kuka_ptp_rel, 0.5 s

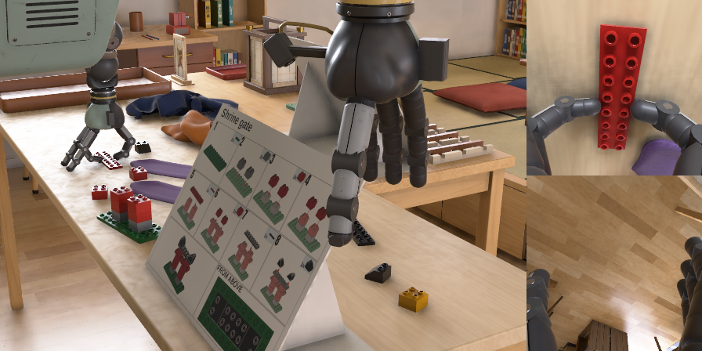R joints 39 137 -54 140 -60 18 75, 202 -504 1114, 1 -1 -100, 82 58 1, 126, tips 0 -75 145, 23 74 147, 0 74 147, -23 74 147. L joints 63 67 -118 47 -42 25 -99, 366 711 781, -2 -1 -100, 100 -3 -2, 25, tips 0 24 129, 23 -96 135, 0 -20 129, -23 -95 135. Torso joints 836. Base. Camera -175 -981 1336, 47 82 -32, 87 -50 -1

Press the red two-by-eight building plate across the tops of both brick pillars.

R: PTP_REL {A1 0.17, A2 0.17, A3 -0.38, A4 -0.06, A5 0.13, A6 -0.02, A7 -0.33}
L: PTP_REL {A1 3.69, A2 4.29, A3 0.88, A4 7.69, A5 -2.91, A6 -4.73, A7 0.17}
L: GRIP(10.0)
L: SET_thumb({thumb_x 0.0, thumb_y -3.1, thumb_z -1.4})
L: SET_index({index_x 0.0, index_y 3.4, index_z 2.4})
L: SET_middle({middle_x 0.0, middle_y 3.4, middle_z -2.8})
